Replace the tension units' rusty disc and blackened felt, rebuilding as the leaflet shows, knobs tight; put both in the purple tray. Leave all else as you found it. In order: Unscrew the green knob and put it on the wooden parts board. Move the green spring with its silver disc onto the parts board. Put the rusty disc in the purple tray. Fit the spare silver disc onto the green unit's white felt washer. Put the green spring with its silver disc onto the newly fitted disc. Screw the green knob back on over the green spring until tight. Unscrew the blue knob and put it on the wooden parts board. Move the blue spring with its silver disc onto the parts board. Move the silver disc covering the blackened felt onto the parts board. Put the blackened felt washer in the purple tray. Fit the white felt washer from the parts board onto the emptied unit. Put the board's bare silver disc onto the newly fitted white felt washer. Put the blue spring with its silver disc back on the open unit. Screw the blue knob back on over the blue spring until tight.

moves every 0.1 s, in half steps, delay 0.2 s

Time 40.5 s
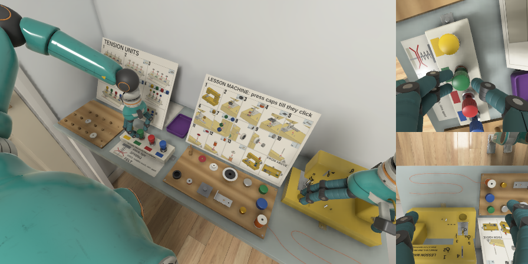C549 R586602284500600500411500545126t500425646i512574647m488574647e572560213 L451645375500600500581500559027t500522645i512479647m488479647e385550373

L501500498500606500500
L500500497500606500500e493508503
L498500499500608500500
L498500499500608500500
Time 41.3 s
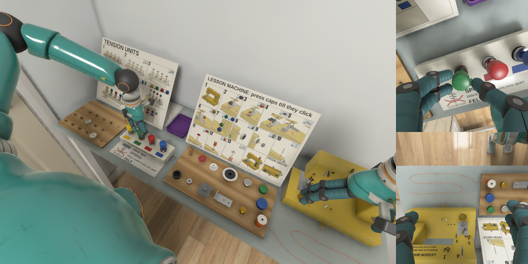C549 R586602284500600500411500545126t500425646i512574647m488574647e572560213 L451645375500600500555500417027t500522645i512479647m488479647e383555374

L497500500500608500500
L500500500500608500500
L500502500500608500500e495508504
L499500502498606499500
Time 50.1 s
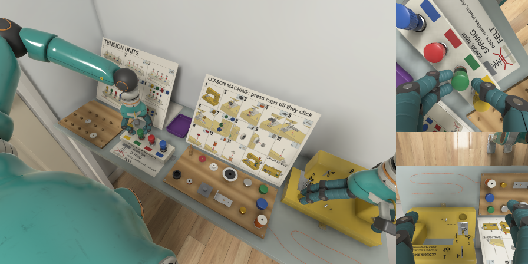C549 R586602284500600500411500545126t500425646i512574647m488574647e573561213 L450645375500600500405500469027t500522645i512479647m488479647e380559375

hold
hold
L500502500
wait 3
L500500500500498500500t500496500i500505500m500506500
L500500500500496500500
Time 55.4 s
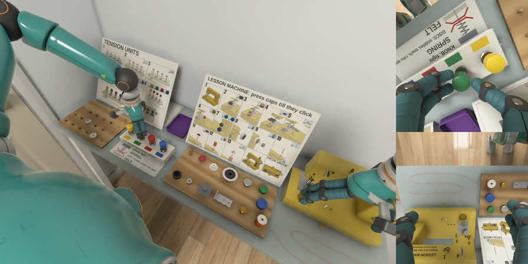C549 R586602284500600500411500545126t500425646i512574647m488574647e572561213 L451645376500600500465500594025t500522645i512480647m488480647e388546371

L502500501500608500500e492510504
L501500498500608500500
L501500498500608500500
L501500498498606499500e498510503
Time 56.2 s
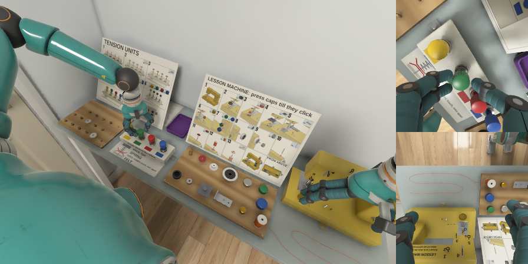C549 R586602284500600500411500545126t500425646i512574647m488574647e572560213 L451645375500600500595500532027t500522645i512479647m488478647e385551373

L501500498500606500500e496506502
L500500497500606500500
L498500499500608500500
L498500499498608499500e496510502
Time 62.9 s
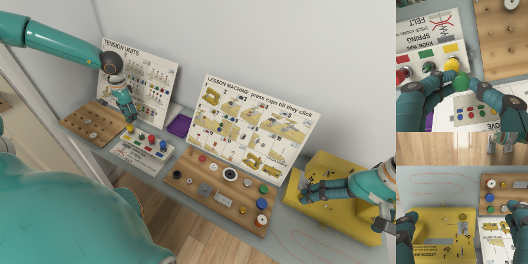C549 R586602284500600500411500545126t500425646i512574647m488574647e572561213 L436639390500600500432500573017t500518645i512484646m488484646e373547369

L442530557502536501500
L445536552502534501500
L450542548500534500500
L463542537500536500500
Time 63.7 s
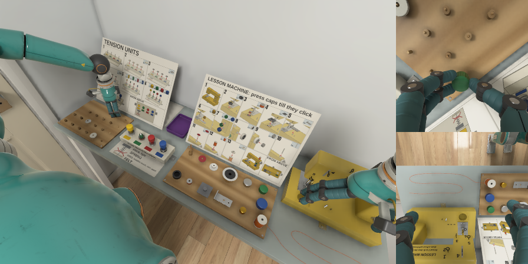C549 R586602284500600500411500545126t500425646i512574647m488574647e572561213 L416654409500600499477500597017t500518645i512484646m488483647e364559370

hold
hold
hold
L500506500
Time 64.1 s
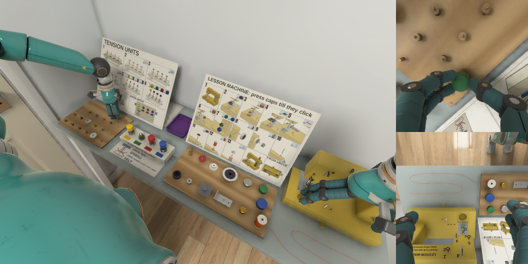C549 R586602284500600500411500545126t500425646i512574647m488574647e573561213 L416656409500600500483500599017t500518645i512484646m488483647e364560370

L500510500
L500512500
L500510500
hold
L500502500
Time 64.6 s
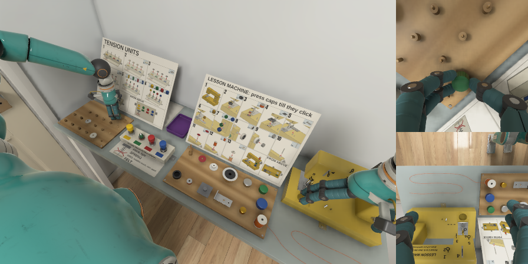C549 R586602284500600500411500545126t500425646i512574647m488574647e572561213 L416657409500600500483500599017t500518645i512484646m488483647e365560371

hold
hold
Lt500491497i500506498m500508498
L500500500t500497499i500502499m500503499
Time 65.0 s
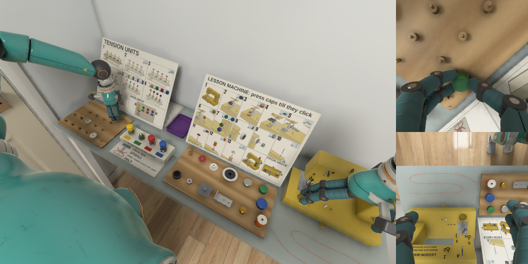C549 R586602284500600500411500545126t500425646i512574647m488574647e572561213 L416658409500600500483500599017t500518645i512484646m488484647e365561371

L500498500t500501500i500499500m500499500
L500498500t500502500i500498500m500498500
L500492500t500503500i500497500m500497500
L500484500i500497500m500497500
L500476500t500502500
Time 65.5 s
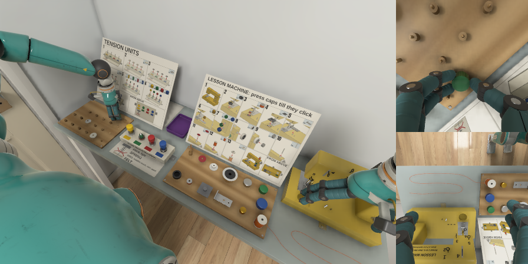C549 R586602284500600500411500545126t500425646i512574647m488574647e572561213 L416658409500600500483500599021t500520645i512482646m488482647e365560371

L500472500i500498500m500498500
L500476500i500498500
L500482500t500501500
hold
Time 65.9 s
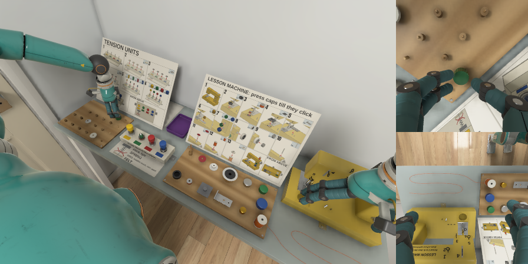C549 R586602284500600500411500545126t500425646i512574647m488574647e572561213 L416653409500600500483500599026t500522645i512480646m488479647e363559369

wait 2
L500500500t500503501i500497501m500497500
Lt500515505i500485504m500485504
Lt500533505i500469504m500471503
Lt500540501i500456500m500457500
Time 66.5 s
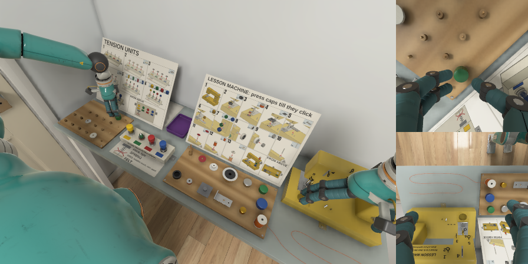C549 R586602284500600500411500545126t500425646i512574647m488574647e572561213 L416651409500600500483500599028t500523645i512478646m488478647e363558369

Lt500535496i500466497m500462496
Li500477496
Lt500513496i500489497m500489497
hold
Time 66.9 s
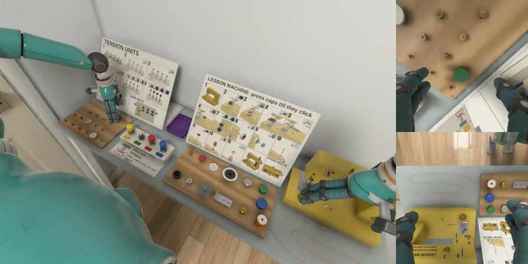C549 R586602284500600500411500545126t500425646i512574647m488574647e572561213 L416651409500600500483500599110t500564649i512437650m488437650e363558369

hold
Lt500501500
L501492498t500490500i500508499m500509500
L502478497t500487501i500512500m500512500
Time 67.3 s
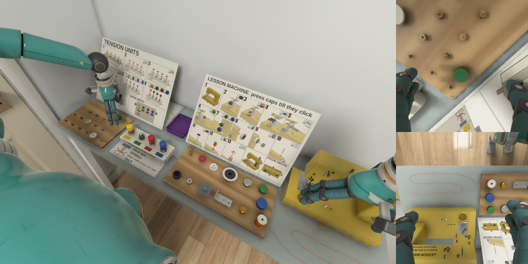C549 R586602284500600500411500545126t500425646i512574647m488574647e572561213 L416651409500600500483500599126t500576645i512426647m488426647e363558369

L507468493t500488500i500511500m500511500
L515466486t500491500i500511500m500511500
L522466479t500493500i500511500m500511500
L526472474t500495500i500511500m500511500
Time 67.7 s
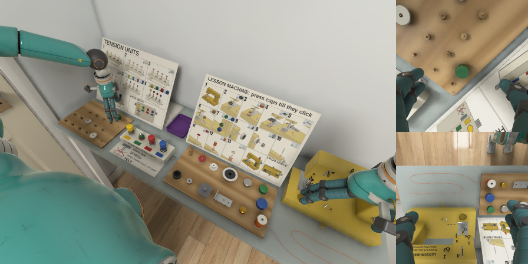C549 R586602284500600500411500545126t500425646i512574647m488574647e572561213 L417647409500600500483500599110t500564646i512437647m488437647e362557368

L529478469t500495500i500511500m500511500e511482498
L532484469t500494500i500511497m500511497
L532486469t500492499i500511492m500511492
L532490469t500491499i500512486m500512486
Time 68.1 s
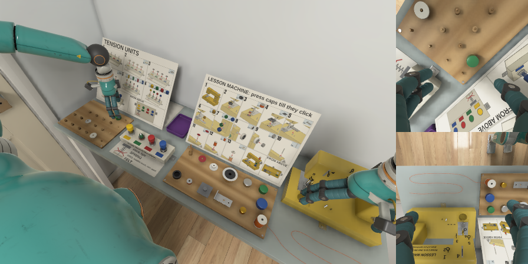C549 R586602284500600500411500545126t500425646i512574647m488574647e573561213 L422641403500600500483500599089t500556646i512450647m488450647e363553367

L532494469t500491497i500512487m500512487
L533496467t500491493i500511491m500511491
L535498466t500491490i500503496m500503496
L533498467t500487487i500503499m500503499
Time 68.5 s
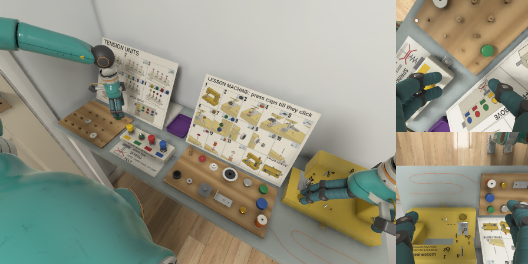C549 R586602284500600500411500545126t500425646i512574647m488574647e573561213 L429638397500600500483500599062t500546645i512467634m488467634e366551368

L533502467t500489490i500503500m500503500
L533504467t500492494e528488506
L533506467t500496499i500501500m500500501
L532508469t500502504i500504499m500504499
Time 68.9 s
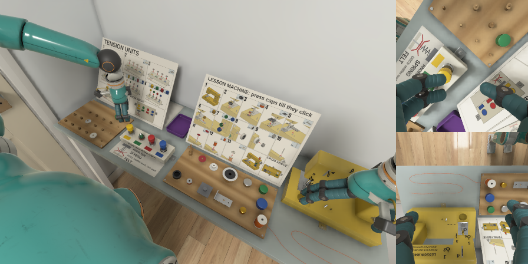C549 R586602284500600500411500545126t500425646i512574647m488574647e573561213 L437638389500600500483500599042t500531631i512472631m488472630e370550369

L532512469t500506502i500501500m500501500
L531514471t500496499
L531518471t500495497
L528522471t500495498
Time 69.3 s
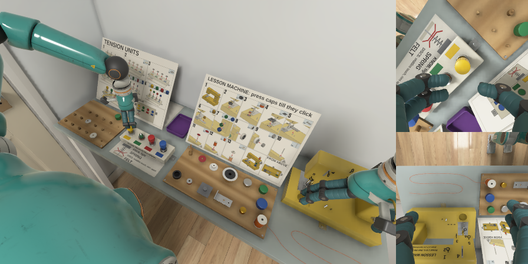C549 R586602284500600500411500545126t500425646i512574647m488574647e572561213 L443640383500600500483500599038t500530632i512475630m488475630e377548370

L524530478
L516538485500500500500
L507544493
L501544498
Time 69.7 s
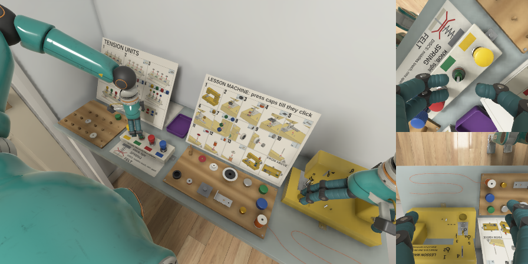C549 R586602284500600500411500545126t500425646i512574647m488574647e572561213 L450645376500600500483500599034t500526629i512475630m488475631e384550373

L500538500e515510506
L500526500e512506504
L500514500
hold
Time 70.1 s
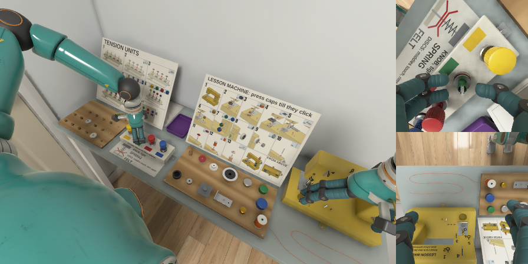C549 R586602284500600500411500545126t500425646i512574647m488574647e572561213 L451654375500600500483500599034t500526629i512475630m488475631e389553375

L500502500
hold
hold
Lt500496500i500505500m500505500
hold
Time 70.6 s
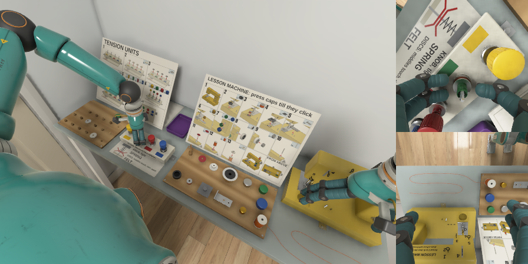C549 R586602284500600500411500545126t500425646i512574647m488574647e572561213 L451656375500600500483500599034t500526629i512475630m488475631e389554375

Li500505500m500505500
Lt500497500i500505500m500505500
Lt500497500i500505500m500505500
Lt500497500i500505500m500505500
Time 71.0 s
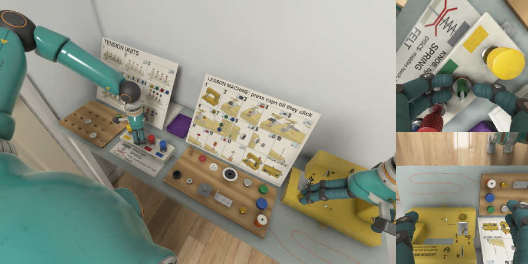C549 R586602284500600500411500545126t500425646i512574647m488574647e572561213 L451656375500600500483500599026t500522629i512480630m488480631e389554375

Lt500496500i500505500m500505500
Lt500496500i500505500m500505500
Lt500501500i500501500m500505500
Lt500499499i500501499m500501499
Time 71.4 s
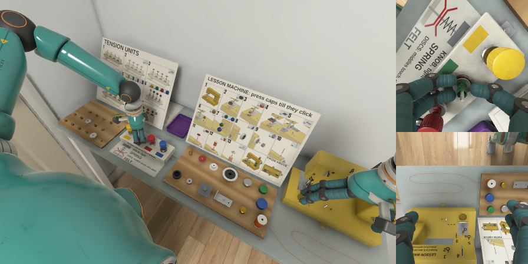C549 R586602284500600500411500545126t500425646i512574647m488574647e572561213 L451656375500600500483500599016t500519630i512486631m488486631e389554375

hold
Lt500496498i500502499m500501499
Lt500497499
hold
hold
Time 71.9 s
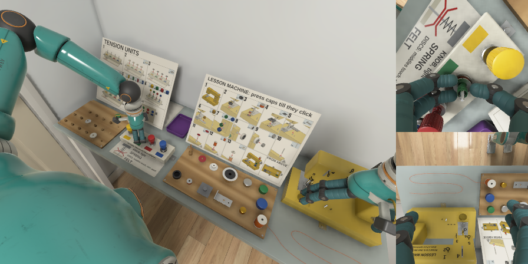C549 R586602284500600500411500545126t500425646i512574647m488574647e572561213 L451656375500600500483500599015t500519629i512486630m488487630e389554375

L500494500
L500484500
L500478500
L500478500
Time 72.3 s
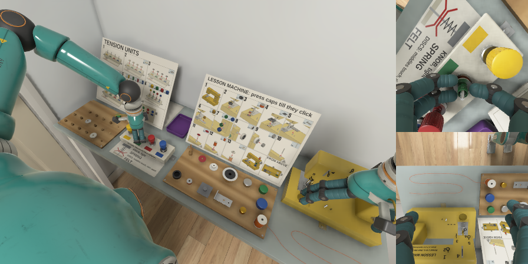C549 R586602284500600500411500545126t500425646i512574647m488574647e572561213 L451655375500600500483500599014t500518629i512487630m488487630e389554375

L500478500
L500478500
L500474500
L499472502
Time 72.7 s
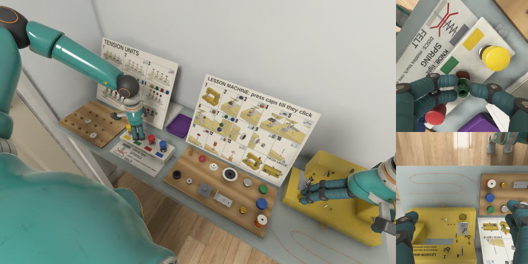C549 R586602284500600500411500545126t500425646i512574647m488574647e572561213 L451650375500600500483500599014t500518629i512487630m488487630e387552374

L490474507
L475482514
L454490526
L436496538
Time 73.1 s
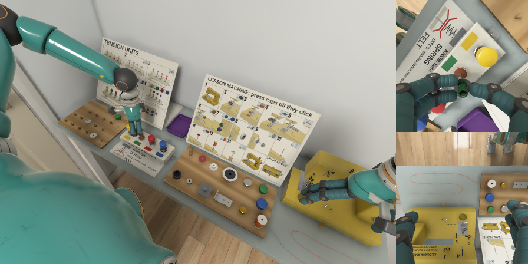C549 R586602284500600500411500545126t500425646i512574647m488574647e572561213 L449645376500600500483500599014t500518629i512487630m488487630e384549373

L422502547e434506482
L414508551
L413512553
L413516553
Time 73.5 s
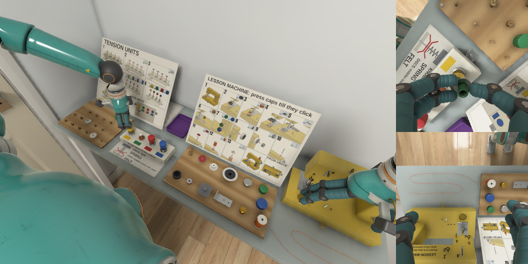C549 R586602284500600500411500545126t500425646i512574647m488574647e572561213 L435644385500600500483500599014t500518629i512487630m488487630e372550370

L414520551
L415522550
L420528546
L430532543
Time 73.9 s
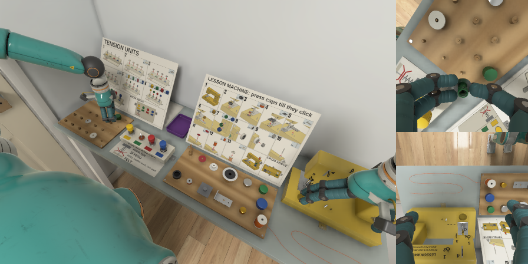C549 R586602284500600500411500545126t500425646i512574647m488574647e572561213 L416648397500600500483500599014t500518629i512487630m488487630e358555365

L445536535
L464536523
L482530512
L492522504
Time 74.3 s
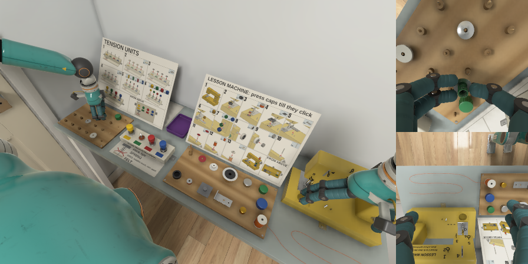C549 R586602284500600500411500545126t500425646i512574647m488574647e572561213 L402655405500600500483500599014t500518629i512487630m488487630e352559363

L499512502
L500504500
hold
hold
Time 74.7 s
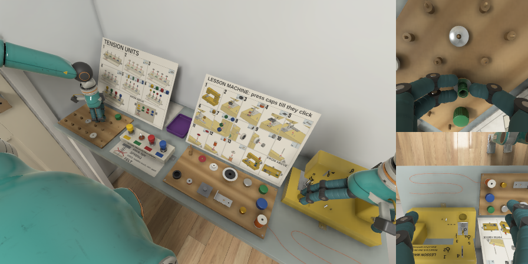C549 R586602284500600500411500545126t500425646i512574647m488574647e572561213 L400659406500600500483500599014t500518629i512487630m488487630e352561364

L502500501
L503502502
L502508501
L500510500
L500508500
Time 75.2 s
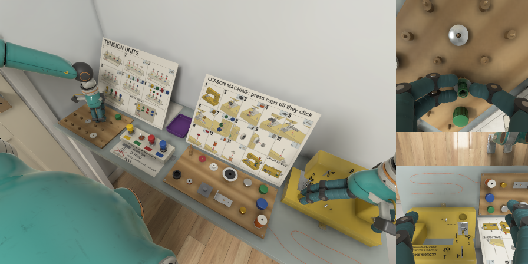C549 R586602284500600500411500545126t500425646i512574647m488574647e572561213 L401659406500600500483500599014t500518629i512487630m488487630e352561364

hold
hold
hold
Lt500499500i500501500
L500498500t500499500i500501500m500501500
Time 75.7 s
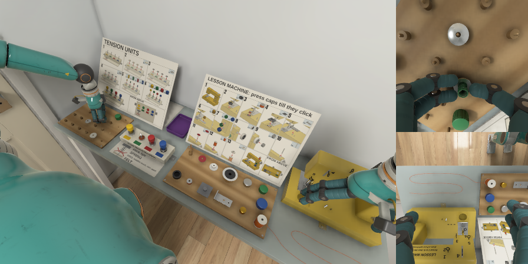C549 R586602284500600500411500545126t500425646i512574647m488574647e572561213 L401661406500600500483500599014t500518629i512487630m488487630e353562364

L500496500t500502500i500498500m500498500
L500494500t500503500i500497500m500497500
L500484500t500505500i500495500m500495500
L501470498t500508500i500490500m500489500
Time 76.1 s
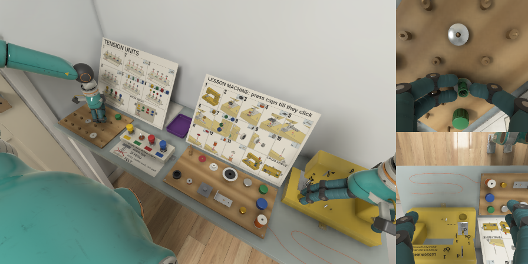C549 R586602284500600500411500545126t500425646i512574647m488574647e572561213 L401660406500600500483500599016t500519630i512486630m488486631e353562364

L510460493500498500500t500506500i500491500
L523456485500496500500t500503500
L546458474
L567464462500498500500
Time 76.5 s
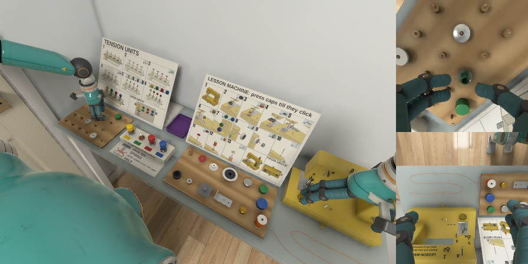C549 R586602284500600500411500545126t500425646i512574647m488574647e572561213 L402653405500600500482500598033t500526630i512477631m488476631e351560362

L581472453499496502500
L585478448499496502500e546478521
L587482447
L587486447498496499500
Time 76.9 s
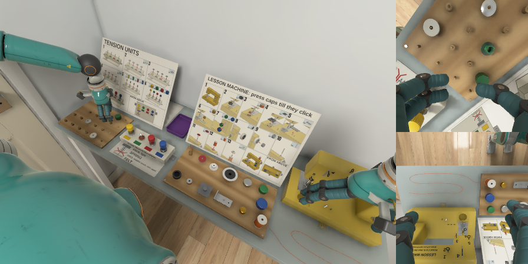C549 R586602284500600500411500545126t500425646i512574647m488574647e572561213 L414647398500600500480500598034t500526630i512475631m488475631e355557364

L587492447498496499500
L587496447500496500500
L582502451e576486521
L573508457498498499500e572490517
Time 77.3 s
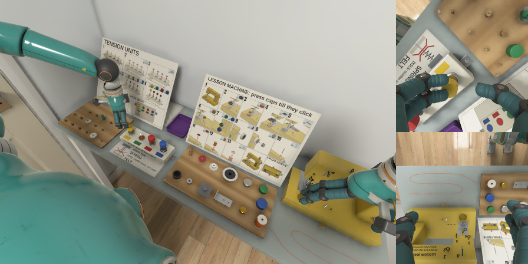C549 R586602284500600500411500545126t500425646i512574647m488574647e572561213 L435644385499600500477500597034t500526630i512475631m488475631e367553369

L553516467498496499500
L538524478
L518536488500498500500
L505542496
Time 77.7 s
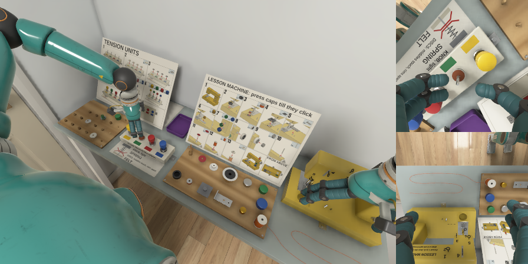C549 R586602284500600500411500545126t500425646i512574647m488574647e572561213 L450646376499600500475500597034t500526630i512475631m488475631e383551373

L497546500
L499540502
L500530500
L500520500
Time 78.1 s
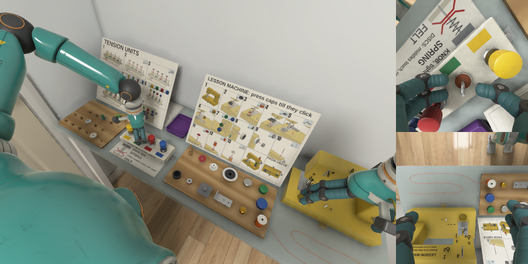C549 R586602284500600500411500545126t500425646i512574647m488574647e572561213 L451655375499600500474500597034t500526630i512475631m488475631e388556375

L500510500
hold
hold
L497500500
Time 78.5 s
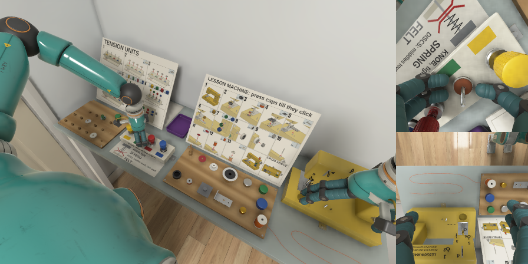C549 R586602284500600500411500545126t500425646i512574647m488574647e572561213 L451658375500600500474500597034t500526629i512475630m488475630e389558376

L497494500m500500501
L498492499
L500494500
hold
hold
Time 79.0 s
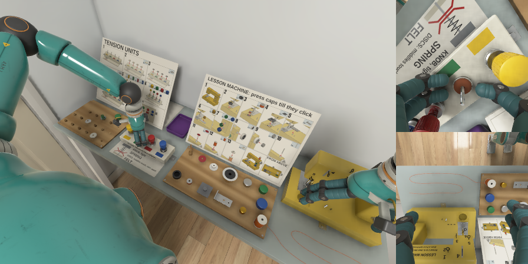C549 R586602284500600500411500545126t500425646i512574647m488574647e572561213 L451657375500600500474500597035t500526630i512475630m488475631e388558376

L502500501
hold
hold
hold
Lt500495500i500505500m500505500
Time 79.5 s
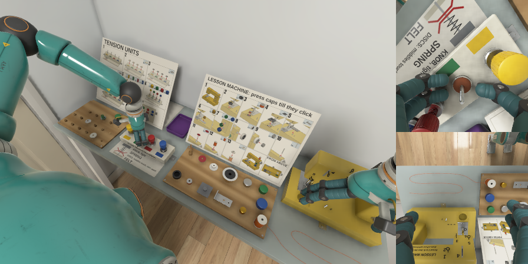C549 R586602284500600500411500545126t500425646i512574647m488574647e572561213 L451657375500600500474500597035t500526630i512475630m488475631e388558376

hold
Li500505500m500505500
Lt500497500i500505500m500505500
Li500505500m500505500
Lt500497500i500505500m500505500
